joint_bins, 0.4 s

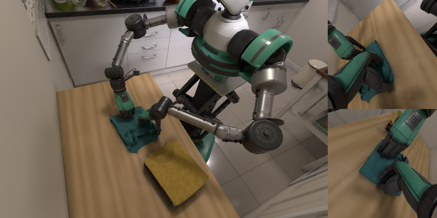R joints 72 39 -83 89 92 -61 -48, 478 -78 800, 0 -16 -99, -2 99 -16, 11, tips 15 34 124, 21 60 125, 4 60 125, -13 57 122, -27 58 109. L joints 69 44 -82 106 79 -63 -29, 418 65 813, 0 21 -98, -4 98 21, 80, tips 15 1 124, 21 -94 126, 4 -94 125, -13 -95 122, -28 -96 106. Torso joints 250. Base. Camera 687 429 1485, -43 -49 -76, -83 55 11

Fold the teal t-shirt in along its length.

128 128 128 128 128 128 128 31 128 128 128 128 128 128 128 128 128 128 128 128 128 128 128 129 130 129 130 129 127 128 198 128 123 128 128 130 128 128 130 128 128 133 128 128 131 130 128 128 128 128
